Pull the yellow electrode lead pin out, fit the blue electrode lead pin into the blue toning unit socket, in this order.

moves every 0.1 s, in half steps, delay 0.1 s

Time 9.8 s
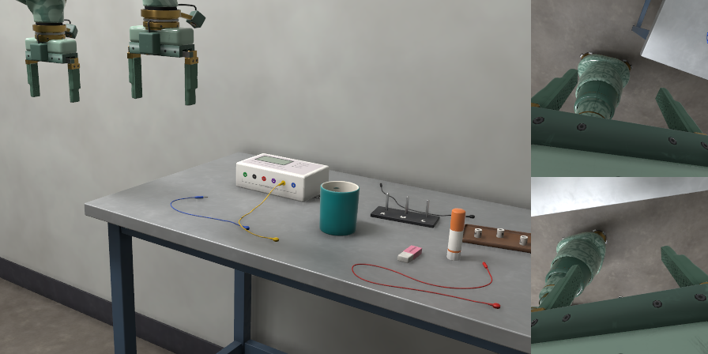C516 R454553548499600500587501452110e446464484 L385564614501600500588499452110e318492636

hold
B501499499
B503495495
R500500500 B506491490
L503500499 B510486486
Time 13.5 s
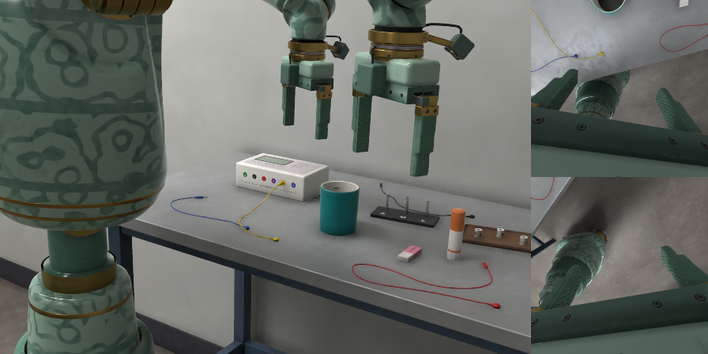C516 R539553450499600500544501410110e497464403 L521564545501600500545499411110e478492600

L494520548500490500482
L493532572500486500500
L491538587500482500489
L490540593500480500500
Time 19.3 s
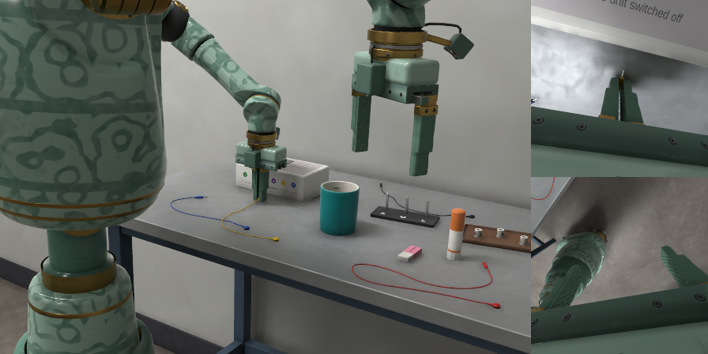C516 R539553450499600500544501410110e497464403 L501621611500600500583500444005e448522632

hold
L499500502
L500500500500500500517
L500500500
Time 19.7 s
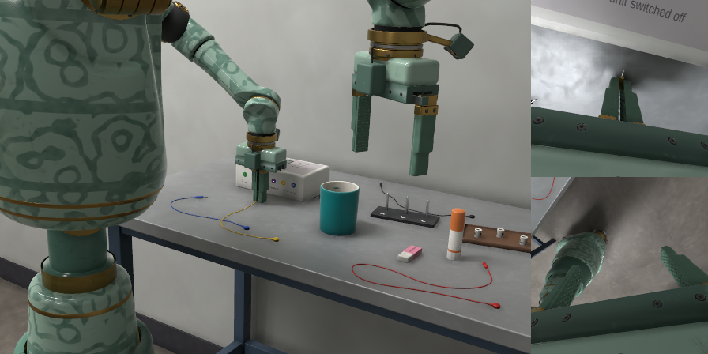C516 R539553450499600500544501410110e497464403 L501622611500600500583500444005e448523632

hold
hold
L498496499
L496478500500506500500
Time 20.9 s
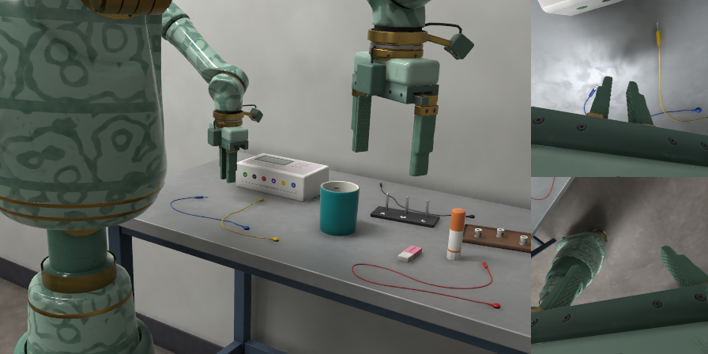C516 R539553451499600500544501410110e497464403 L480610614501600500544500410022e431511644

L430496506499542502500
L461498503499524502500
L486500502
hold
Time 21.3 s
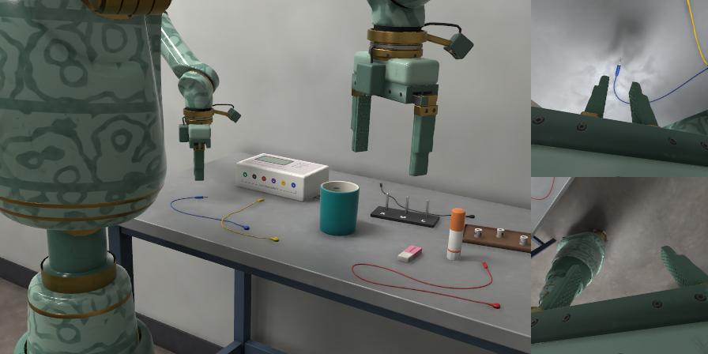C516 R539553450499600500544501410110e497464403 L465609615500600500514500401030e421507647

hold
L500514500500500500495
L499530502500500500488
L496544503
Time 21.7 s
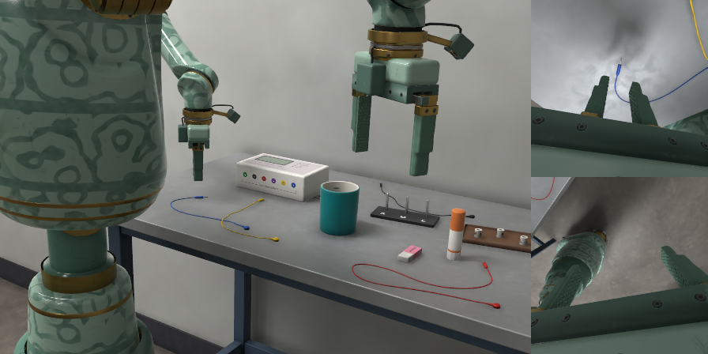C516 R539553450499600500544501410110e497464403 L465610616500600500514500401026e421508647

L498546504
L499538502
L500526500
L498518499
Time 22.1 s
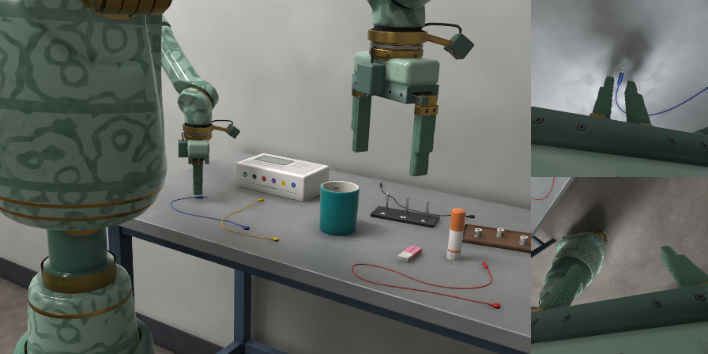C516 R539553451499600500544501410110e497464403 L465620616499600500514500401018e424514645

L498514499
hold
L500502500
hold
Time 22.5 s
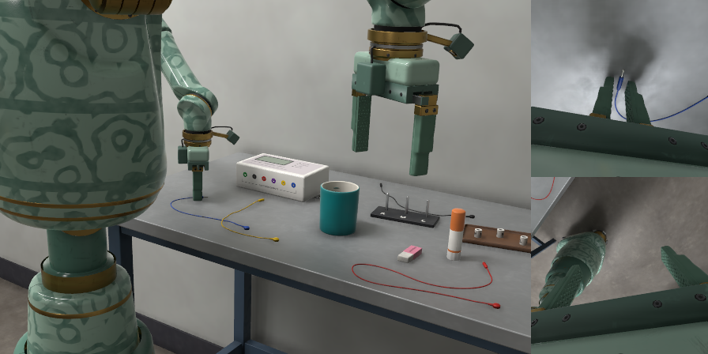C516 R539553450499600500544501410110e497464403 L465622616500600500514500401018e425515645

hold
L500502500500500500492
L500500500
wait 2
L499500502500500500491
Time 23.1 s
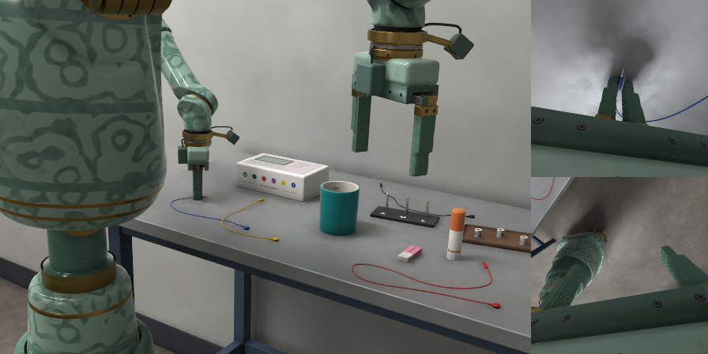C516 R539553450499600500544501410110e497464403 L465622616500600500514500401010e425515645

hold
hold
L500500500
L500494500
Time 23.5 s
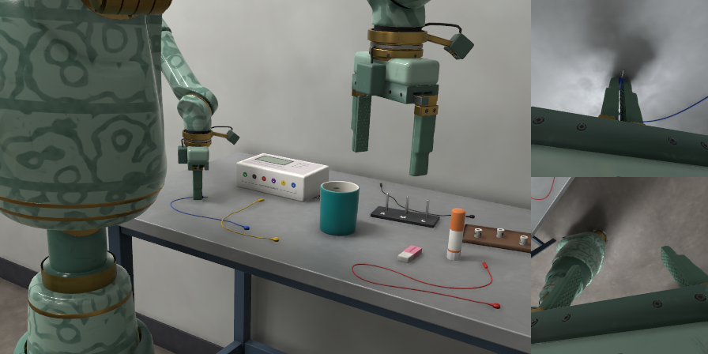C516 R539553450499600500544501410110e497464403 L465622616500600500514500401005e425515645

L500482500
L500468500
L498458499
L500458500
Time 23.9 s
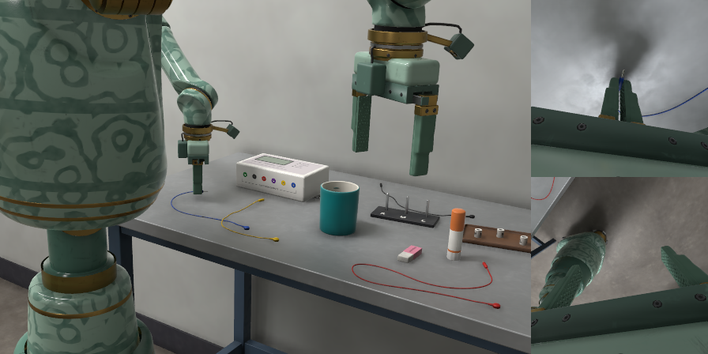C516 R539553451499600500544501410110e497464403 L465618616500600500514500401005e423513646

L500464500
L498476499
L498488499
hold
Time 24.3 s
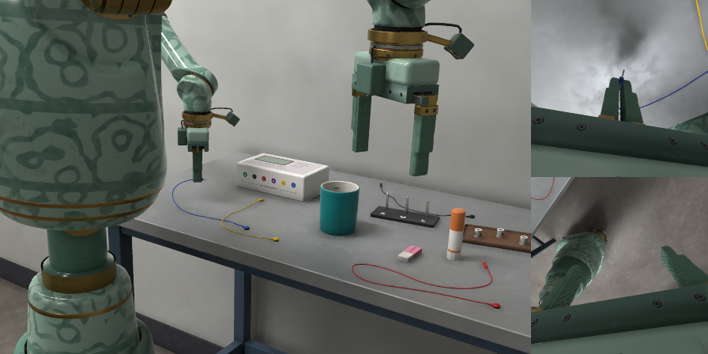C516 R539553450499600500544501410110e497464403 L464611616500600500514500401005e421508647

hold
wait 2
L529500496500488500500
L558502491500472500500
L587504482500458500500
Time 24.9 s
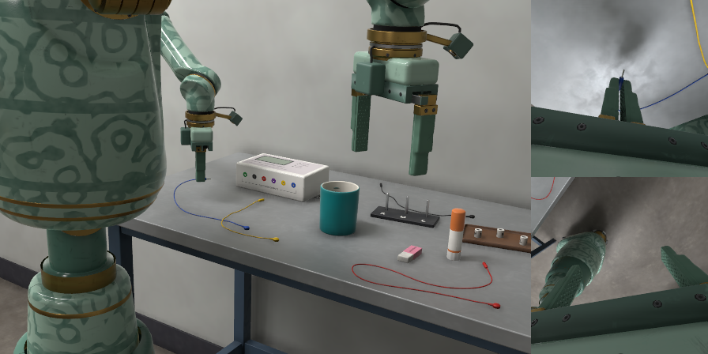C516 R539553451499600500544501410110e497464403 L470611615500600500523500403005e425509646

L604506480501452498500
L613504480501448498500
L613504480501446498500
L613504480501446498500
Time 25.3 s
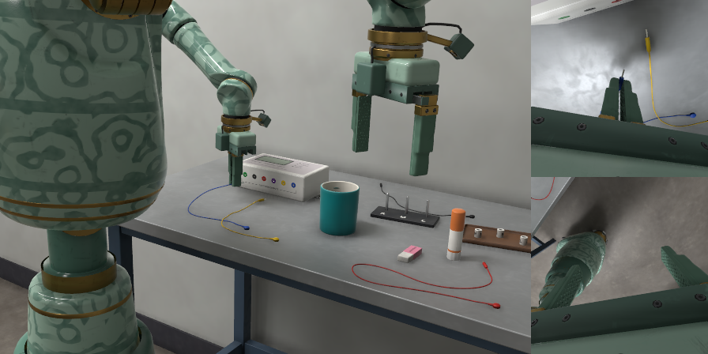C516 R539553451499600500544501410110e497464403 L490612612499600500553500415005e437513641

L610504481501448498500
L600504487501454498500
L583502494501462498500
L551500505501478498500
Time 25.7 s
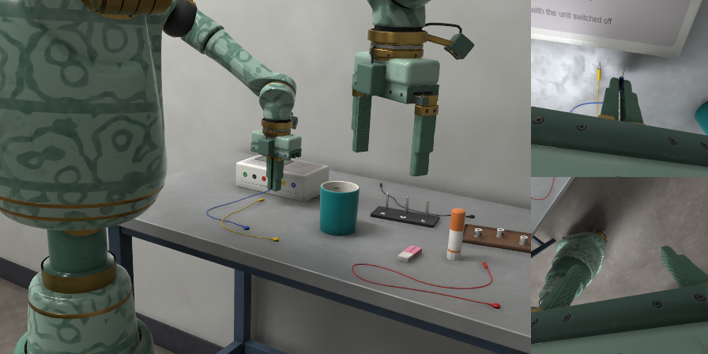C516 R539553450499600500544501410110e497464403 L513614608499600499581500441005e455520627

L523498511
L505500512
hold
hold
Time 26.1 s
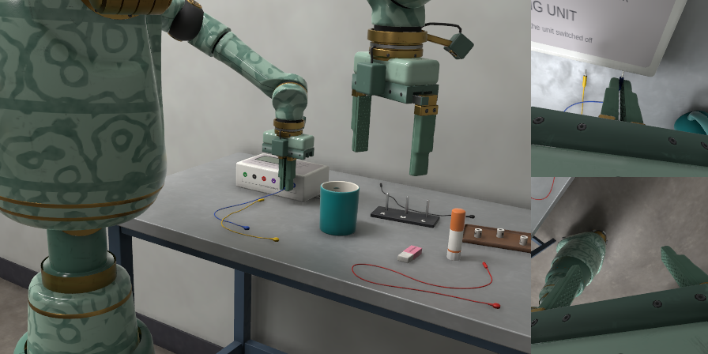C516 R539553450499600500544501410110e497464403 L516614610500600500583500444005e457521625

L500498500
hold
L501498503
L503500504
L504500504
L505500507
